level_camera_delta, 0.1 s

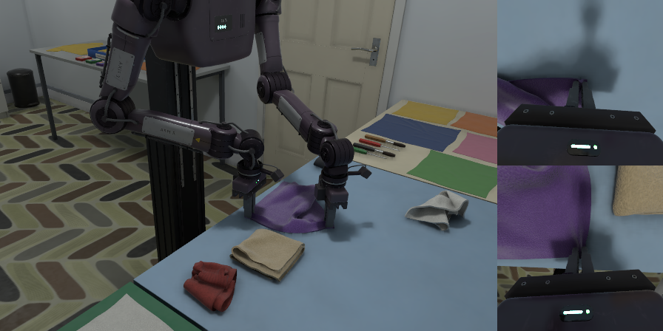R 14 630 970, 1 100 0, -49 0 -87, 5. L 233 630 929, 0 100 0, 13 0 -99, 5. Base. Camera 1425, 1 45 90, 100 -2 0

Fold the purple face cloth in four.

R500504502500500501501 L500503501500500500501 B500500500
